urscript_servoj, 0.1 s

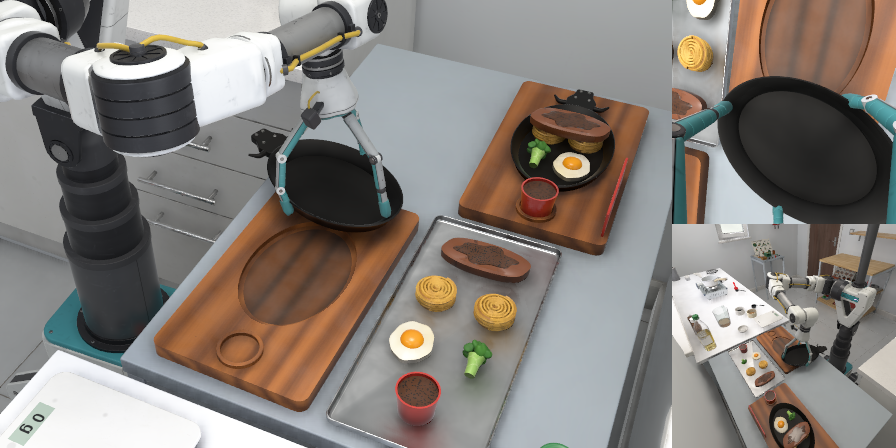R joints 110 28 -102 108 -92 84 104, 498 -32 907, 20 -9 -98, -89 40 -22, 163, tips 0 -83 199, 81 38 193, -83 38 193. Torso joints 285. Base. Camera 857 -993 1763, -27 69 -67, 93 36 0
servoj([1.9174, 0.4834, -1.7849, 1.8782, -1.6029, 1.4651, 1.8067])
rq_move(18)
set_thumb([0.000, -0.083, 0.199])
set_index([0.081, 0.038, 0.193])
set_middle([-0.083, 0.038, 0.193])
set_torso([0.285])
set_base([0.000, 0.000, 0.0000])

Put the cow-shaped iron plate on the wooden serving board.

servoj([1.9340, 0.5721, -1.8048, 1.8935, -1.5682, 1.5189, 2.0615])
rq_move(41)
set_thumb([0.000, -0.084, 0.199])
set_index([0.036, 0.032, 0.197])
set_middle([-0.039, 0.030, 0.198])
set_torso([0.284])
set_base([0.000, 0.000, -0.0002])
